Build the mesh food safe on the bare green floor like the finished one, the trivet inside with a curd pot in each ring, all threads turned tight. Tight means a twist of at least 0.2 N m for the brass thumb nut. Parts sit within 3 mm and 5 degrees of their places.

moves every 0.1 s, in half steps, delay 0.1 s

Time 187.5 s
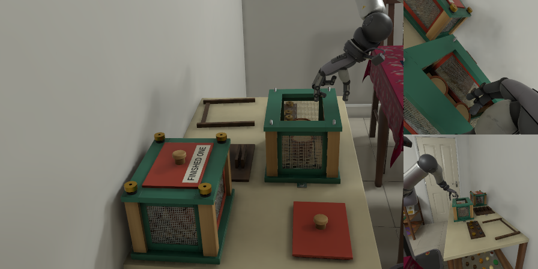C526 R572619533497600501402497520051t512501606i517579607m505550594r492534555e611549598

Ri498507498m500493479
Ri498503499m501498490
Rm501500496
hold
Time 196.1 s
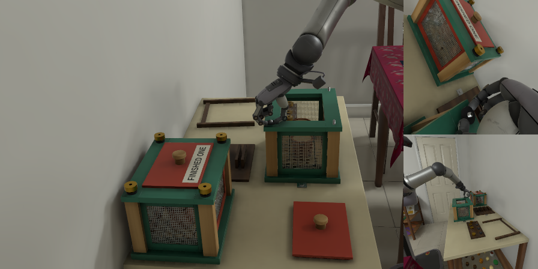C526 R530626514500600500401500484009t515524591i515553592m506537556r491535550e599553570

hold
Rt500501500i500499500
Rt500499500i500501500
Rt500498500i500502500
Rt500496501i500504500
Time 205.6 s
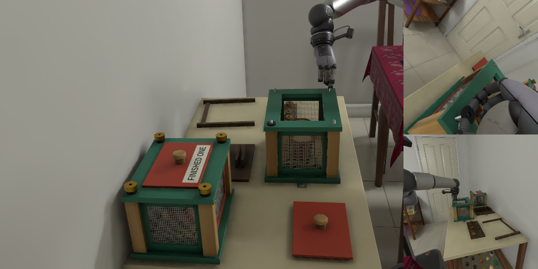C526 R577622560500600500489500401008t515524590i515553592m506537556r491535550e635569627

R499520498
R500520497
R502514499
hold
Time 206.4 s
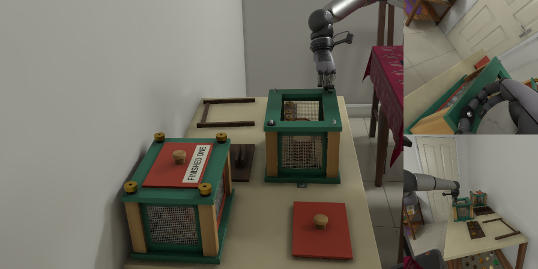C526 R577626560500600500489500401008t515524590i515553592m506537556r491535550e634569627

Rt500501500i500499500
Rt500499500i500501500
Rt500498500i500502500
Rt500496500i500504500
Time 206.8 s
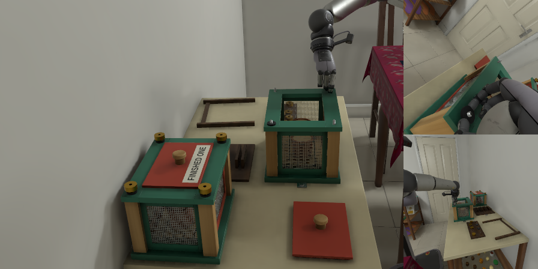C526 R577626560500600500489500401009t515523591i515553592m506537556r491535550e635569627

Rt500496501
Rt500498499i500503500
Rt500500499
R500494497t500500499i499505500m500500501r500500501
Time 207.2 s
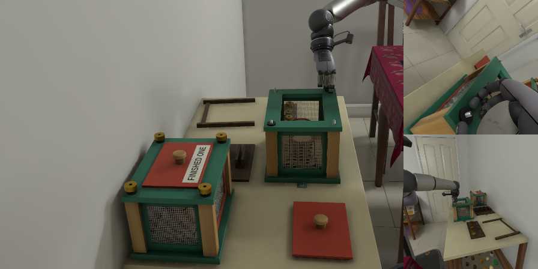C526 R577626560500600500489500401015t515519590i515557591m506537556r491535550e635569627

R499474498t499499500i498505500m500500504r500499503
R495454506500502500500m500500505r500499504
R480454533500514500500i499500500
R462472565500528500500i500499500m500500503r500500502
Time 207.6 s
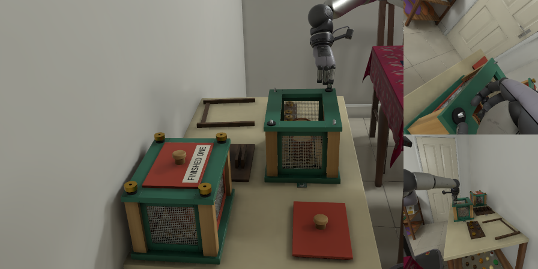C526 R576620562500600500487500401018t514519590i514562591m506536560r492534554e636568628

R447502592500540500500t500499500
R440524605500544500500r500500501
R438538609500546500500
R436540607500546500500
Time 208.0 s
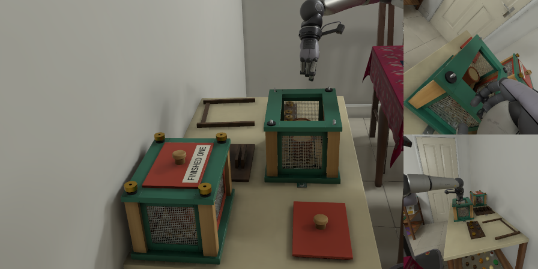C526 R566623579500600500463500407018t514518590i514561591m506536562r491534555e640572630

R436542607500546500500
R436542607500546500500
R438546606501544502500
R440550602501544502500
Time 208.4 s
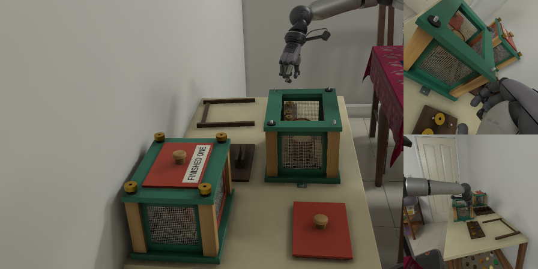C526 R556629596500600499442499419018t514518590i514561591m506536562r491534555e640574630

R444568591503538500500
R453586577503534500500
R468598553503524500500
R482600532501514502500
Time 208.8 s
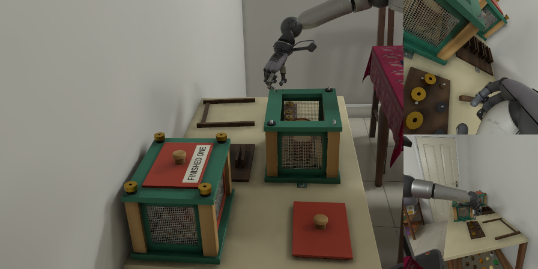C526 R547644613500600500424500435018t514518590i514561591m506536562r491534555e632575627

R493582513
R498558504
R500528500
hold
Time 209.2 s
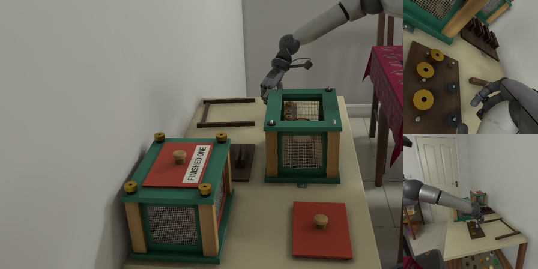C526 R546656615500600500423500437018t514518590i514561591m506536562r491534555e628579625

R500500497
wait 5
R503498498
hold
hold
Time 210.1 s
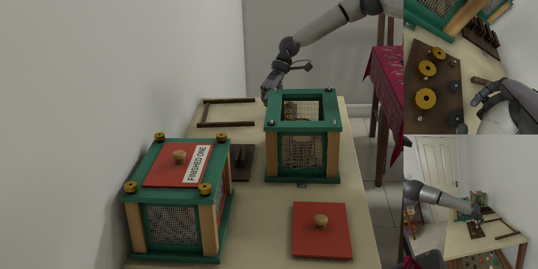C526 R546656614500600500423500437018t514518590i514561591m506536562r491534555e628579625

hold
R502512499499502498500
R502526499
R500532497
R500528497
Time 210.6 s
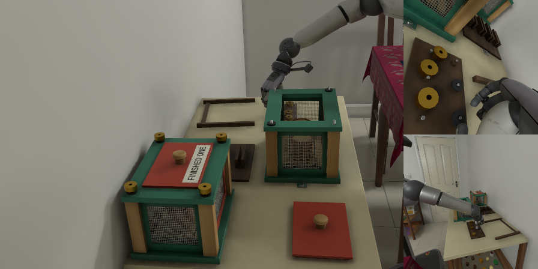C526 R546658615500600499422500437018t514518590i514561591m506536562r491534555e627580625

hold
R502506499
hold
Rt500504500i500496500
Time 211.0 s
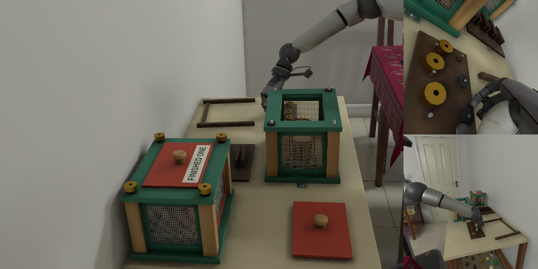C526 R546662614500600499422500437018t514518590i514561591m506536562r491534555e626582624

Rt500505500i500495500
Ri500495500
Ri501495500
Ri500495500
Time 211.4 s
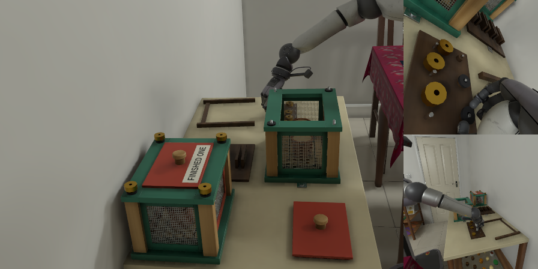C526 R546662614500600499422500437012t514522590i514556592m506536562r491534555e626582624

Rt500497500i501495500
Rt500499500i500499499
Rt500503499i500499498m500500498r500500498
Rm500500497
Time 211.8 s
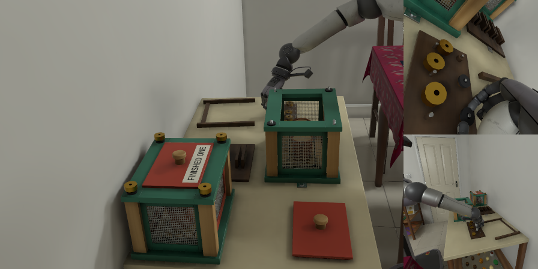C526 R546662614500600499422500437012t514520590i515552592m506536562r491534555e626582624

Rt500504499i500498499r500500497
Ri500497500m500500497
Rr500500498
Rm500500497r500501498
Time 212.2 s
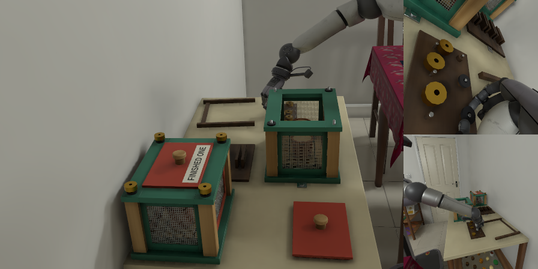C526 R546662614500600499422500437009t514523590i515553591m506536559r492534552e626582624

hold
R500494497i501496498
R500474497
R500446497
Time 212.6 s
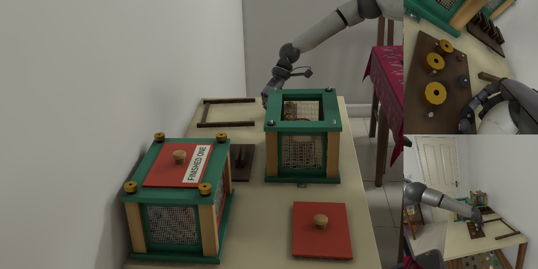C526 R546662614500600499422500437008t514524590i515553592m506536556r491535550e626582624

R500414497e529474515
R501390492500502500500
R499380476500508500500
R497382454502514499500
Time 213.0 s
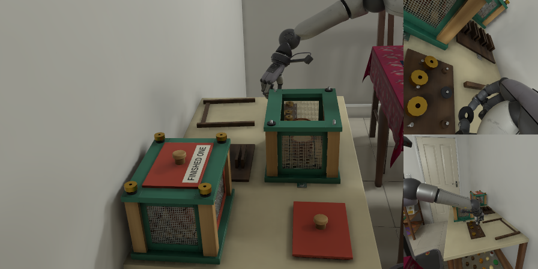C526 R545647614500600499422500438008t514524590i515552591m506536556r491535550e630577626

R495398428502522499500
R492416405500530500500
R489436387500536500500
R489450377500538500500t501502499i500498500r500500499e473426465
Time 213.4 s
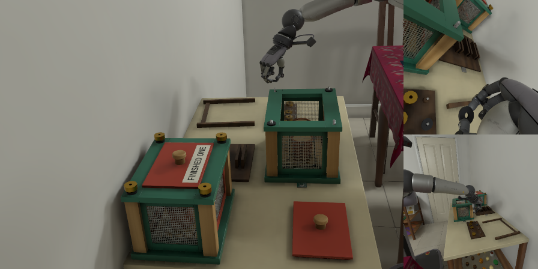C526 R544629599500600500412500452008t514524590i515552591m506536556r491535550e633566626

R488460373500540500500e461414447
R488464373498540501500e455406429
R489466382498538501500e454408417
R490472396498534501500e458422416
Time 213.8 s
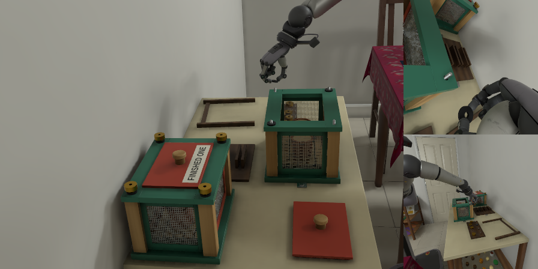C526 R542623580500600501405500470008t515524591i515552592m506536556r491535549e628555619

R494486426498524501500
R496502455498516501500
hold
hold
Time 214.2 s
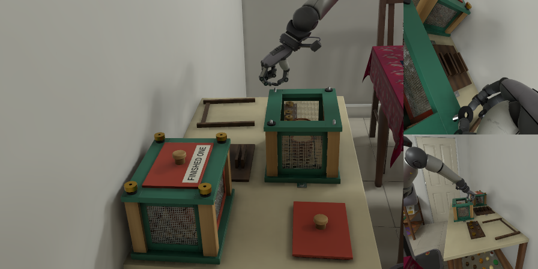C526 R540621568500600500401500484008t515524591i515552592m506536556r491535549e621544606

R503500498
hold
hold
R502506499
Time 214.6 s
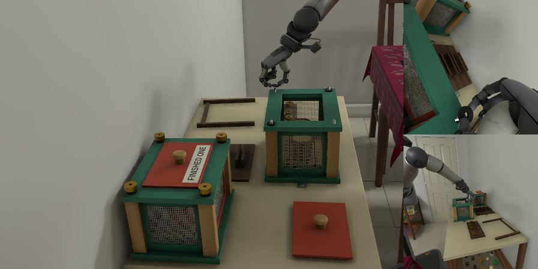C526 R540622568500600500401500484008t515524591i515552592m506536556r491535549e621544606

R503514500
R503520500500500497500
R502522499
hold
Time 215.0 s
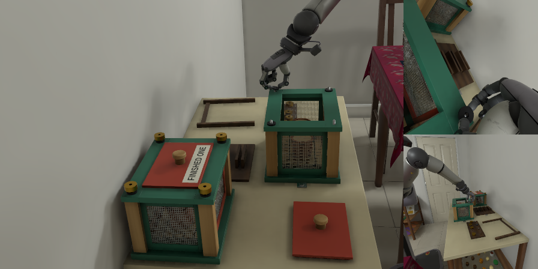C526 R540625568501600500401501484007t515524590i515552592m506536556r491535549e620544605

R503508498
hold
hold
Rt499501499
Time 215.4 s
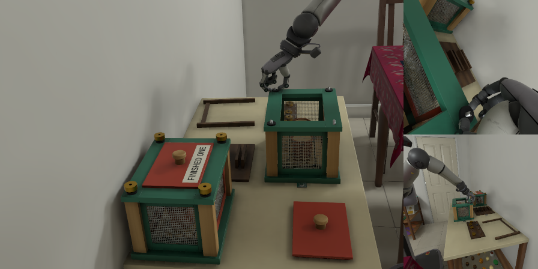C526 R540626568501600500401501484007t515525590i515553592m506536556r491535549e619545605

Rt499500499i500498499
Rt500501500i500499500
Rt500499500i500501500
Rt501498501i500502500
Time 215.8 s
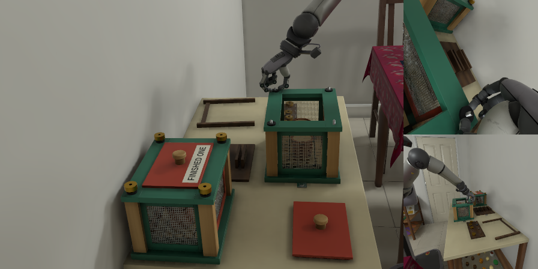C526 R541626568501600500401501484008t514525590i515553592m506536556r491535549e619545605

Rt500496501i500503500
Rt500496500i500504500
Rt500498500
Ri499503500
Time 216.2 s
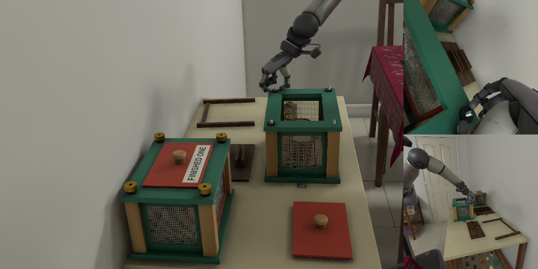C526 R541626568501600500401501484013t514521590i515556591m506536556r491535549e619545605

R499496498t500498500i499505500m500500501r500500501
R500478503501498502500i499505500m500500503r500499503
R501462512501494502500t499498500m500500505r500499504
R504468538500482500500i500501500r500499504
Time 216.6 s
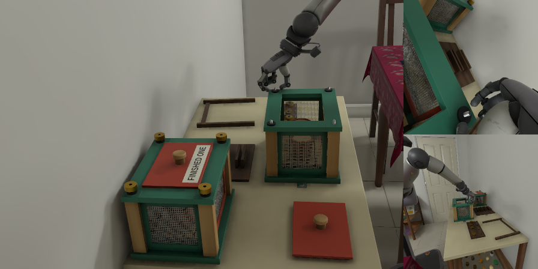C526 R540623569500600500401500483018t514518590i514562591m506536559r492534552e621544606

R507488565500470500500i500499500m500500503r500500503
R509508587500462500500
R508516595498458501500r500500501
R509520597500456500500
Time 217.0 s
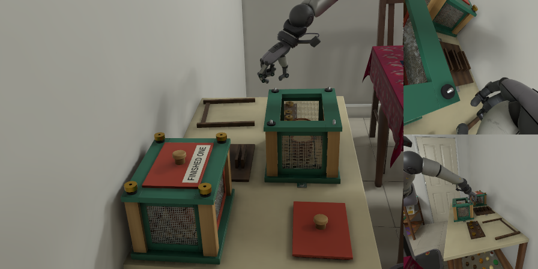C526 R541623580500600500405500467018t514518590i514561591m506536562r492534555e626551615

R508526595501456502500
R507548588501460502500
R507572578501464502500
R506598556501474502500
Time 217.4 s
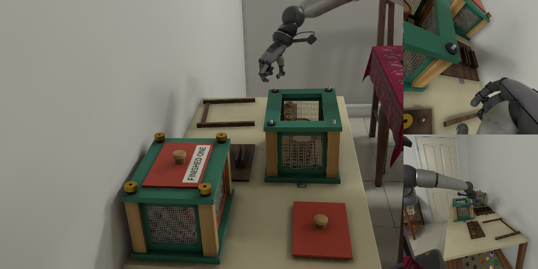C526 R543629596500600499416500445018t514518590i514561591m506536562r492534555e631565624

R503610533501484502500
R503610513
R502600503
R502576499
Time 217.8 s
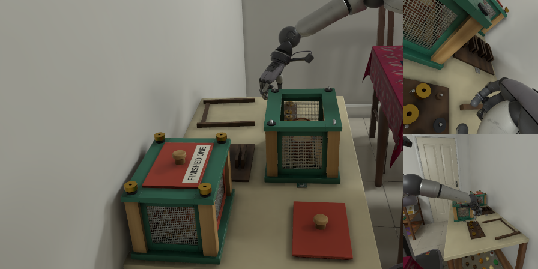C526 R543649602500600500422500437018t514518590i514561591m506536562r492534555e627575624

R502552499
hold
R500510497
hold
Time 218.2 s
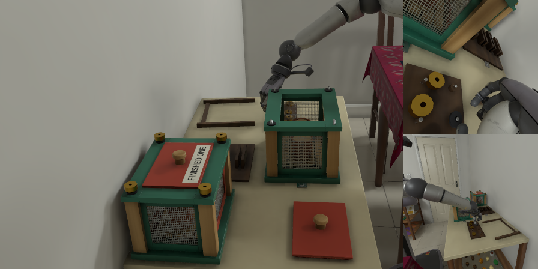C526 R543656602500600500422500438018t514518590i514561591m506536562r492534555e625577624

hold
R502498499
R502500499
R502512499500498500500
R502524499500498497500
